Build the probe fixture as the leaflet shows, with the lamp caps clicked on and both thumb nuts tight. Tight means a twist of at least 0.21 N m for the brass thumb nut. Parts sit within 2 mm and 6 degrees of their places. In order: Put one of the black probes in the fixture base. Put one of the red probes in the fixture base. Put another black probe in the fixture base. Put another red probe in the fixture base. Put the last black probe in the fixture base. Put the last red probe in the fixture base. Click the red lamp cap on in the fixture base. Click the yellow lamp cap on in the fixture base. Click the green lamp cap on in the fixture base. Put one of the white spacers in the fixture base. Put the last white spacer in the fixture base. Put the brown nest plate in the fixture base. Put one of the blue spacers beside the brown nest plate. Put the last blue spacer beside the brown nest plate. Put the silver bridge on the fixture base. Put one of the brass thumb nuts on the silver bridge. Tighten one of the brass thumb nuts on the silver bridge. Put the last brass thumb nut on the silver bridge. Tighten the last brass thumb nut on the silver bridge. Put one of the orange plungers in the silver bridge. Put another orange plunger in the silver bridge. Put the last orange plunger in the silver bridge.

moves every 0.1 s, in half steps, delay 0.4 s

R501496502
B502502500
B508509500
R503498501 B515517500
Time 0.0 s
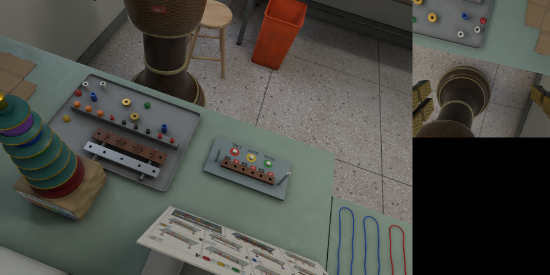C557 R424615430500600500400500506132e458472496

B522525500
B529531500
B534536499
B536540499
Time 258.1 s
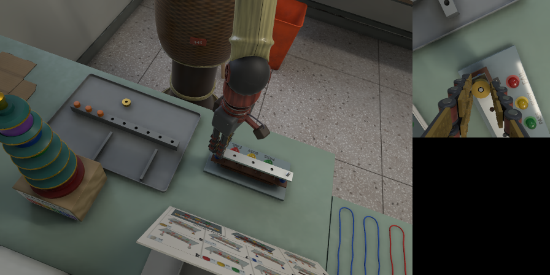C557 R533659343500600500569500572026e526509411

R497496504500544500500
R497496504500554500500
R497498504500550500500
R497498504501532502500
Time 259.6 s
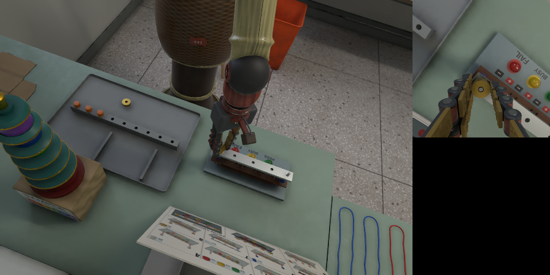C557 R533659343500600500592500539027e526509411

R498498501499384498500
R499498503499384498500
R499496503500384500500
R499496503500384500500
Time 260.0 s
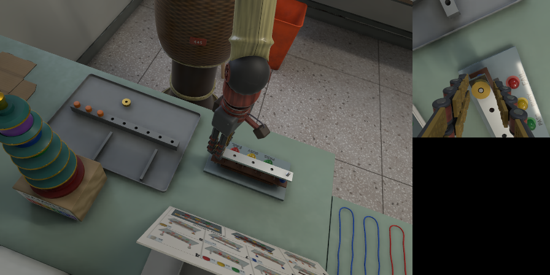C557 R533659343500600500557500583036e526509411

R498496501499386498500
R496496502501386497500
R496496502500384500500
R499498503500384500500
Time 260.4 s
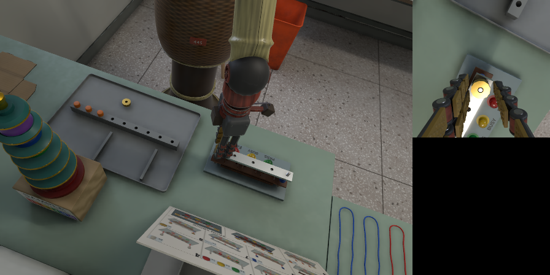C557 R533659343500600500473500596036e527509411

R499498503500384500500
R498496501500384500500
R499496503499384498500
R499496503499384498500
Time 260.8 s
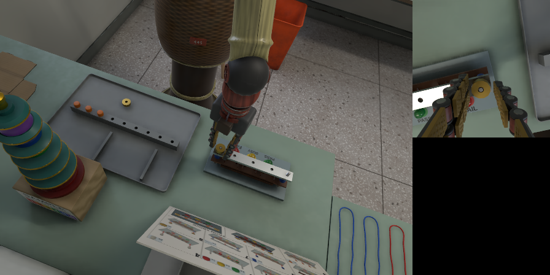C557 R533659343500600500409500541036e526509411

R496496502500384500500
R496496502500392500500
R499496503500434500500
R499496503500476500500
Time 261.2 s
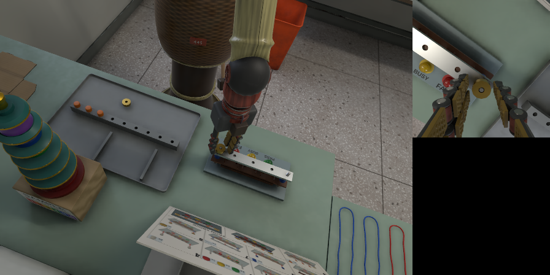C557 R533659343500600500410500456036e526509411

hold
hold
R498496501500502500478
R498496501500504500500
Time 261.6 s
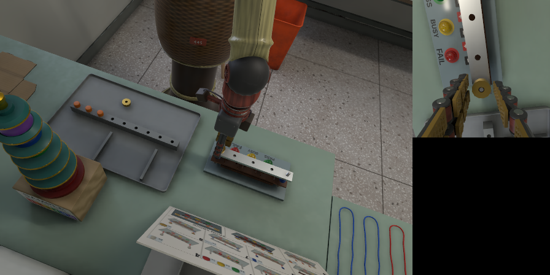C557 R533659343500600500463500407036e526509411

hold
R499496503500502500500
R497496504500502500500
R496496502500508500500
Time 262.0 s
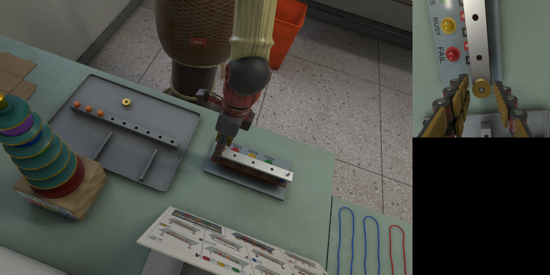C557 R533659343500600500463500407036e526509411

R497496504500536500500
R499496503500564500500
R499496503500576500500
R499496503500578500500
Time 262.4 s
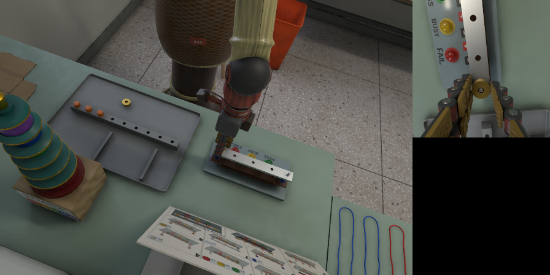C557 R533659343500600500461500408027e527509411

R499496503500578500500
R499496503500578500500
R499496503497580499500
R499496503500580500500
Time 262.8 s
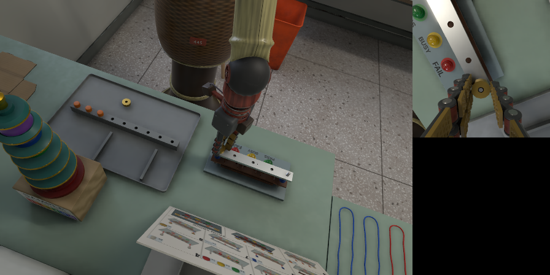C557 R533659343500600500429500430027e526509411

R499496503500578500500
R498496501500578500500
R499496503500578500500
R499496503500578500500
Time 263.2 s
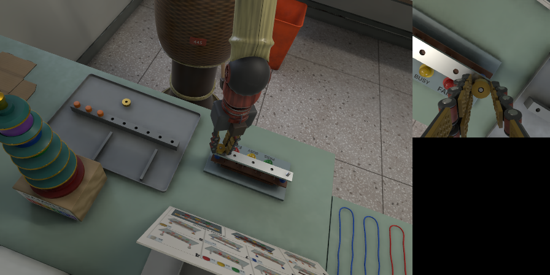C557 R533659343500600500401500489027e526509411

R499496503500578500500
R499496503499580498500
R499496503499580498500
R498496501498578501500
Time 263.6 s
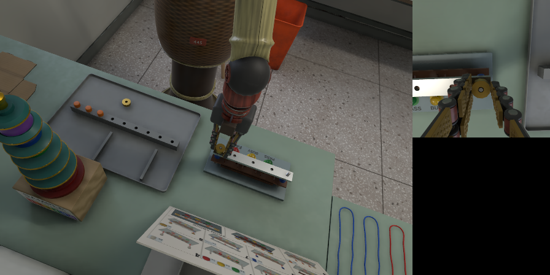C557 R533659343500600501408499539027e527509411

R498496501501578502500
R499496503500578500500
R499496503500578500500
R498496501498580501500
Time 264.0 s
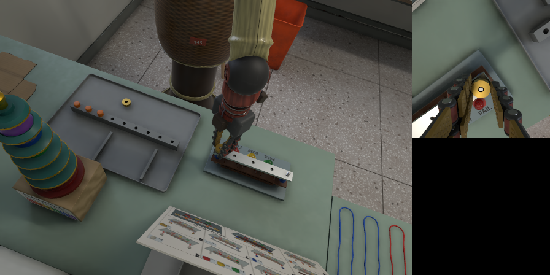C557 R533659343500600500445500584027e526509411

R499498503500580500500
R498496501500578500500
R498496501500578500500
R499496503498574501500
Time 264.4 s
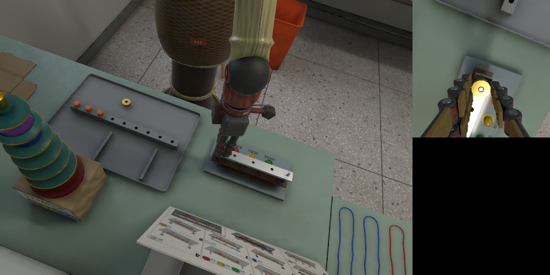C557 R533659343500600501500499600027e526509411

R497496504498546501500
R498496501500516500500
hold
hold
